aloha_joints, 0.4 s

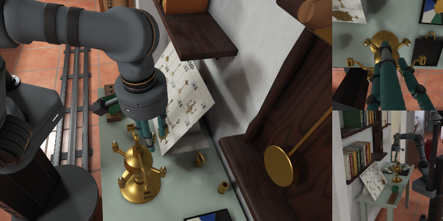R joints 33 -51 10 89 -24 88 -82, 524 38 255, 10 7 -99, 96 -27 8, 44. Torso joints 656. Base. Camera 617 -273 726, -13 65 -75, 97 25 5
[0.572, -0.894, 0.172, 1.558, -0.411, 1.538, -1.439, 0.34, 0.656, 0.000, 0.000, 0.000]

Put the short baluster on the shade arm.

[0.633, -0.908, 0.299, 1.558, -0.226, 1.214, -1.663, 0.34, 0.656, 0.000, 0.000, 0.000]
